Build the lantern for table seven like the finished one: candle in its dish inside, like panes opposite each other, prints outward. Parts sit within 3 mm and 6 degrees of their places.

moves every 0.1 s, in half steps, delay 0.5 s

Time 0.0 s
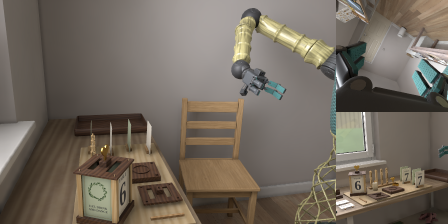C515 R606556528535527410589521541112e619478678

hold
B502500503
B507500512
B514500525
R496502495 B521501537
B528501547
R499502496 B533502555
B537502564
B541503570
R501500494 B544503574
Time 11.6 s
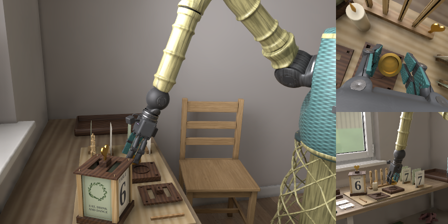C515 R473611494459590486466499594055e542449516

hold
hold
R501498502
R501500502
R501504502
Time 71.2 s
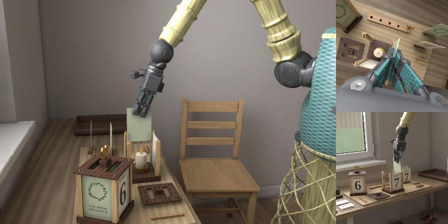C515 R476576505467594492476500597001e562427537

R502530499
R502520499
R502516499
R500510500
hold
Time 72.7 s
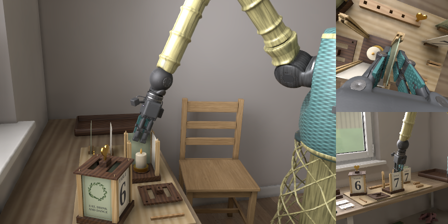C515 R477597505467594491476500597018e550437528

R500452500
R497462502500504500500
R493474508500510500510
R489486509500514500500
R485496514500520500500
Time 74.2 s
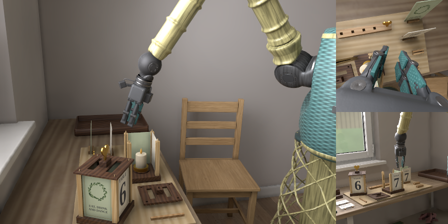C515 R463584518468594511533500594028e556436515

R454508546503562500500
R458508540501556502500
R467506533500546500500
R478508524500532500500
R488518514501518502500
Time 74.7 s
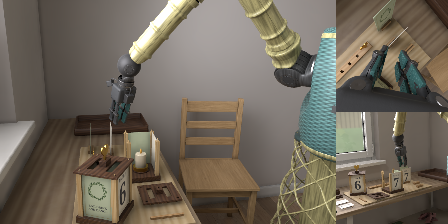C515 R450586530480594527581500559028e548451500

R493524508501508502500
R497526502
R500520500
hold
hold
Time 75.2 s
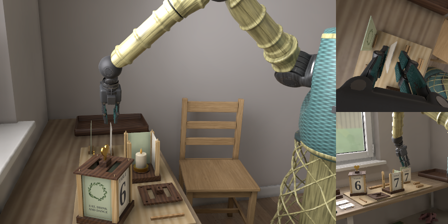C515 R442590538492594533597500525028e540464495

hold
hold
R502516499
R503532498
R502536499
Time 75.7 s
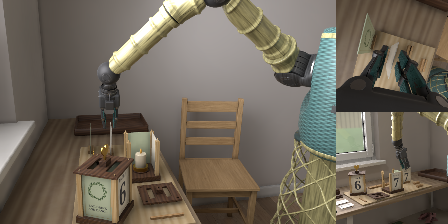C515 R442594538492594533597500524028e538467495

R500528500500500500472
R503516500
hold
R502498499
hold
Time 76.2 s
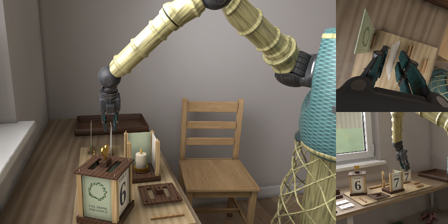C515 R442599538492594533597500524028e536470494

hold
R502496499
R502478499
R502462499
R502456499500498500500
R502462499500496500500
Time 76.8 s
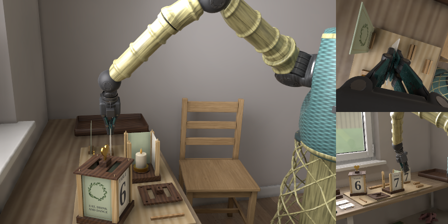C515 R442602538492594533597500524001e536471494

R504468495500492500500
R505472491500484500500
R509474488500476500500
R509472483500468500500e521456524
R512468476500456500500
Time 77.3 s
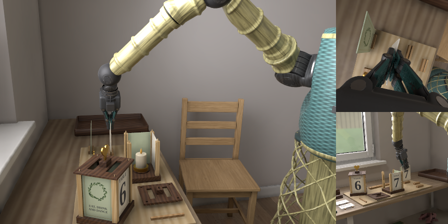C515 R442593538491594533597500525001e539466495

R515462471500444500500
R519458465500438500500
R519456465500436500500
R517458464499434498500
R517460464499434498500
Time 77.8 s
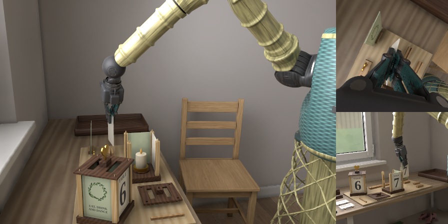C515 R444585533481594529584500555001e544455499

R517462466497434500500
R519464465497434500500
R520466464500434500500
R519468462500434500500
R517472464499436498500
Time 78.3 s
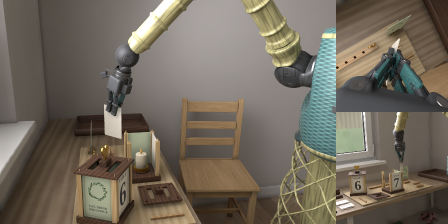C515 R448575525469594515542499591001e553438517

R519474465499436498500e494504632
R519474465497434500500e489514633
R519474465497434500500e484526626
R519476462500434500500e478536618
R520480464500434500500e474548609
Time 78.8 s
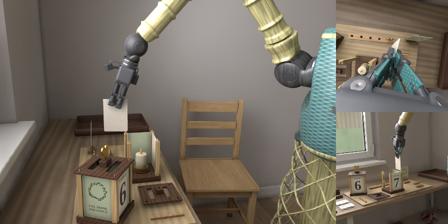C515 R454566514467594492476500597001e556430547

R520482464499434498500e469556600
R520484464499434498500e466564590
R519484465497434500500
R520486464497434500500
R521490466500436500500
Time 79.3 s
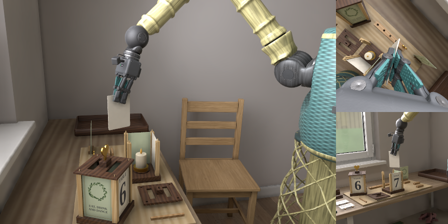C515 R459559504478594474423500564001e551438579

R520492467500436500500
R517492469500444500500
R514496476500454500500
R511506484500470500500
R508516491499482498500
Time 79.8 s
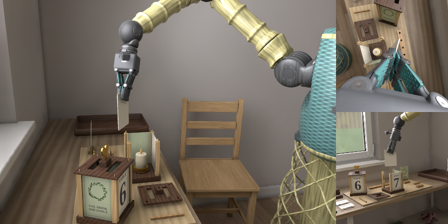C515 R464556496496594466401500514001e541455596

R505520494
R502516499
R502508499
hold
R502498499501500502500
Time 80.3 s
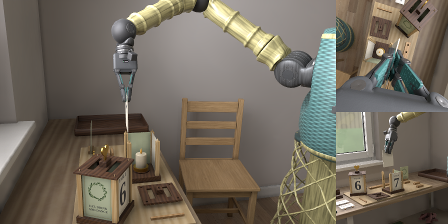C515 R467558491509594467403501476001e534464597

hold
R502500499e498508507
R503506500498498501500e496510508
R503512500e498506504
R503516498500498503500e497506502
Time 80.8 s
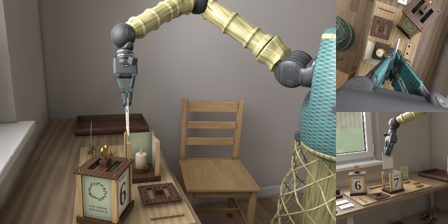C515 R467559490509594467403501476001e534465597

R503518498e496506501
R503518500
R503516500
R502516499
R502514499
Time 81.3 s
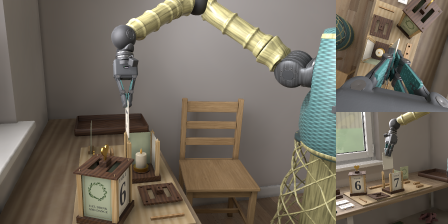C515 R467562490508594467403499475001e533467598

R502508499
R500502500
hold
hold
hold
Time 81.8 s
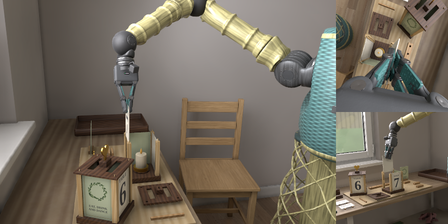C515 R467567490508594467403499475001e532468597

hold
R503498500
R504498499
hold
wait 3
R500518500
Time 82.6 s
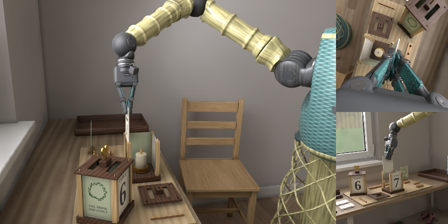C515 R467567490508594467403499475001e532468597

R502538499
R502552499
R500558500
R501560502
R502560499
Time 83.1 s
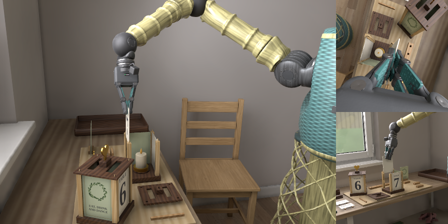C515 R467570490508594467403499475001e531469597

R502558499
R502556499e484528495
R502544499
R501530502
R503522500
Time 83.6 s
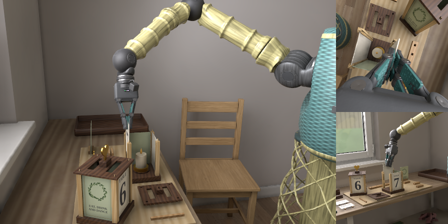C515 R467584490508594467403499474001e527474594

R503516500
R502508499
hold
R502502499
hold
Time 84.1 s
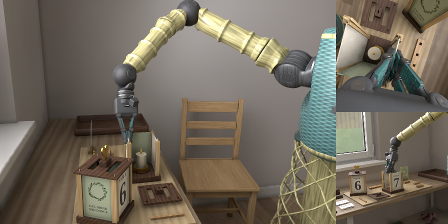C515 R467596490508594467403499474001e523479592

R502502499500500500512
hold
hold
hold
R502494499
R502478499
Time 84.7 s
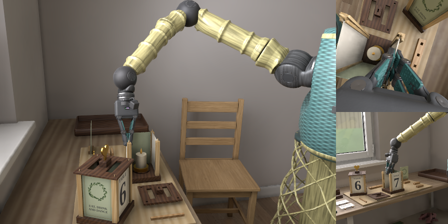C515 R467597490508594467403499474017e523480592

R500458500
R503446500
R503446500
R500452500
R495460504
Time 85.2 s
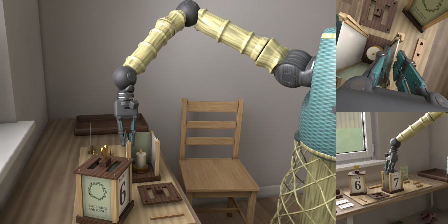C515 R467596490508594467403499475018e523479592

R487466515
R478474527500500500510
R475486530
R475498527e498516517
R467504533e495522516
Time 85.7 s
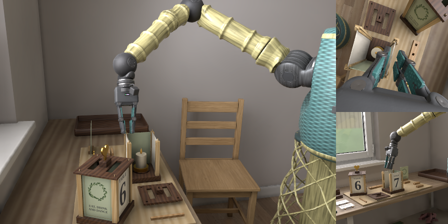C515 R467583491508594467403499475018e527474595

R458508548502502499500e496526521
R447510562e495534526
R437512572
R433514577
R433514577
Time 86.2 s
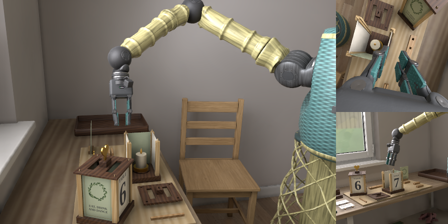C515 R458580500508594467403499475028e528477600

R435512576
R437512575500502500500
R435512573e489542509
R435512573
R443510567
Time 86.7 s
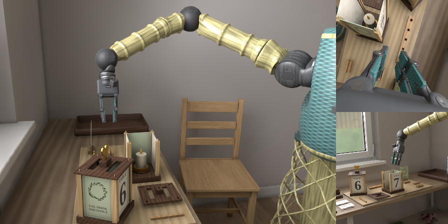C515 R442583518508594467403500475028e526487607

R453508554
R473512534
R493518513
R504520499502502503500
R511516491
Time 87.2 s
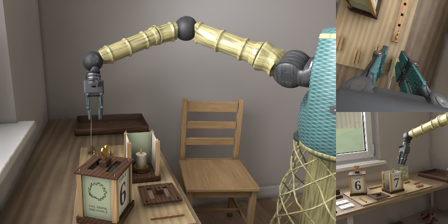C515 R422588541509594466403501476028e523496608

R514504489
hold
hold
hold
hold
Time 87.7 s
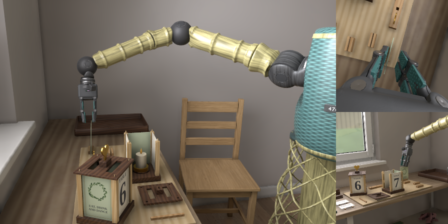C515 R418594545508594466403500477028e523497608

hold
hold
R509502493
R511502491
hold
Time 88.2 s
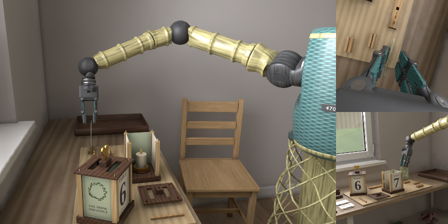C515 R418594544507594467403499477028e524496609

hold
R505504496
R503518498500498500500
R502532499
R500536500
